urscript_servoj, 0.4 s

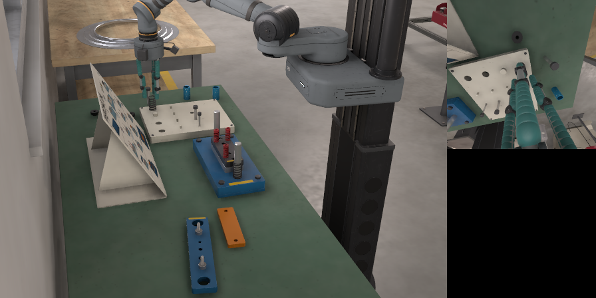R joints -5 50 67 59 -17 64 -97, 558 -330 89, 0 1 -100, 57 -82 -1, 37. Torso joints 854. Base. Camera 685 1518 879, -18 -86 -48, -98 20 1
servoj([-0.0844, 0.8757, 1.1646, 1.0343, -0.2936, 1.1153, -1.7011])
rq_move(181)
set_torso([0.854])
set_base([0.000, 0.000, 0.0000])

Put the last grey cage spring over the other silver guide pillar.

servoj([-0.0910, 0.8829, 1.2171, 1.0080, -0.2835, 1.0840, -1.7007])
rq_move(213)
